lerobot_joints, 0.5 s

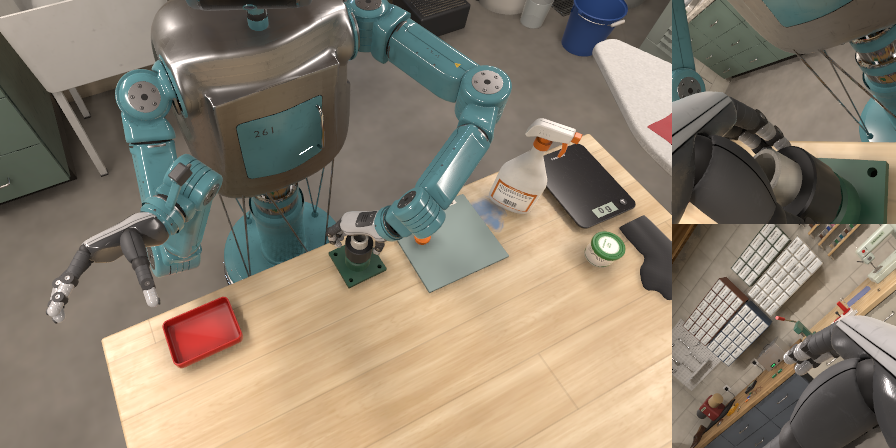R joints 48 15 -11 135 -54 -99 106, 495 -388 389, 94 -33 2, -33 -94 4, 96, tips 15 -12 123, 21 106 124, 4 106 125. L joints 98 23 -96 86 126 -75 -81, 426 36 83, 0 0 -100, 73 69 0, 66, tips 15 -6 125, 21 -87 125, 4 -86 125. Torso joints 280. Base. Camera 834 -241 963, -46 25 -85, 47 88 1
{"right_j1.pos": 47.6, "right_j2.pos": 14.7, "right_j3.pos": -11.3, "right_j4.pos": 134.6, "right_j5.pos": -53.8, "right_j6.pos": -98.7, "right_j7.pos": 105.6, "right_grip.pos": 100, "right_thumb_x.pos": 15.0, "right_thumb_y.pos": -11.9, "right_thumb_z.pos": 123.1, "right_index_x.pos": 21.2, "right_index_y.pos": 105.6, "right_index_z.pos": 124.3, "right_middle_x.pos": 4.0, "right_middle_y.pos": 106.1, "right_middle_z.pos": 125.3, "left_j1.pos": 97.6, "left_j2.pos": 22.8, "left_j3.pos": -96.2, "left_j4.pos": 86.0, "left_j5.pos": 126.2, "left_j6.pos": -74.5, "left_j7.pos": -80.6, "left_grip.pos": 69, "left_thumb_x.pos": 15.1, "left_thumb_y.pos": -5.9, "left_thumb_z.pos": 124.5, "left_index_x.pos": 21.1, "left_index_y.pos": -87.0, "left_index_z.pos": 125.5, "left_middle_x.pos": 4.0, "left_middle_y.pos": -86.4, "left_middle_z.pos": 125.4, "t1.pos": 280.1, "forward.pos": 0.0, "left.pos": 0.0, "turn_left.pos": 0.0}

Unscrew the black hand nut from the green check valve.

{"right_j1.pos": 47.6, "right_j2.pos": 14.7, "right_j3.pos": -11.3, "right_j4.pos": 134.6, "right_j5.pos": -53.8, "right_j6.pos": -98.7, "right_j7.pos": 105.6, "right_grip.pos": 100, "right_thumb_x.pos": 15.0, "right_thumb_y.pos": -11.9, "right_thumb_z.pos": 123.1, "right_index_x.pos": 21.2, "right_index_y.pos": 105.6, "right_index_z.pos": 124.3, "right_middle_x.pos": 4.0, "right_middle_y.pos": 106.1, "right_middle_z.pos": 125.3, "left_j1.pos": 98.0, "left_j2.pos": 26.0, "left_j3.pos": -96.7, "left_j4.pos": 90.5, "left_j5.pos": 124.3, "left_j6.pos": -68.4, "left_j7.pos": -71.9, "left_grip.pos": 39, "left_thumb_x.pos": 16.3, "left_thumb_y.pos": -32.2, "left_thumb_z.pos": 121.2, "left_index_x.pos": 20.8, "left_index_y.pos": -67.5, "left_index_z.pos": 123.2, "left_middle_x.pos": 4.0, "left_middle_y.pos": -73.4, "left_middle_z.pos": 123.8, "t1.pos": 280.1, "forward.pos": 0.0, "left.pos": 0.1, "turn_left.pos": 0.0}
